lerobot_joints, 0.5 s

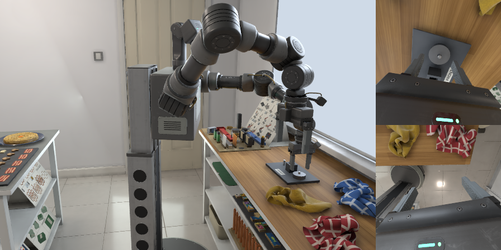R joints -28 138 27 110 -64 34 113, 460 -421 320, 0 0 -100, 48 -88 0, 110. L joints 94 -8 -123 56 -63 22 -94, 609 24 65, 0 1 -100, -95 -31 -1, 68. Torso joints 693. Base. Camera 241 -1382 629, -11 96 -26, 99 11 0
{"right_j1.pos": -28.3, "right_j2.pos": 137.7, "right_j3.pos": 27.2, "right_j4.pos": 110.2, "right_j5.pos": -63.9, "right_j6.pos": 34.0, "right_j7.pos": 112.9, "right_grip.pos": 100, "left_j1.pos": 94.5, "left_j2.pos": -8.3, "left_j3.pos": -123.4, "left_j4.pos": 56.1, "left_j5.pos": -63.3, "left_j6.pos": 21.7, "left_j7.pos": -93.6, "left_grip.pos": 62, "t1.pos": 693.4, "forward.pos": 0.0, "left.pos": 0.0, "turn_left.pos": 0.0}

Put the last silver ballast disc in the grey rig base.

{"right_j1.pos": -28.3, "right_j2.pos": 137.7, "right_j3.pos": 27.2, "right_j4.pos": 110.2, "right_j5.pos": -63.9, "right_j6.pos": 34.0, "right_j7.pos": 112.9, "right_grip.pos": 100, "left_j1.pos": 100.7, "left_j2.pos": 7.5, "left_j3.pos": -117.0, "left_j4.pos": 74.1, "left_j5.pos": -68.3, "left_j6.pos": 16.9, "left_j7.pos": -82.7, "left_grip.pos": 62, "t1.pos": 693.3, "forward.pos": 0.0, "left.pos": 0.0, "turn_left.pos": 0.0}
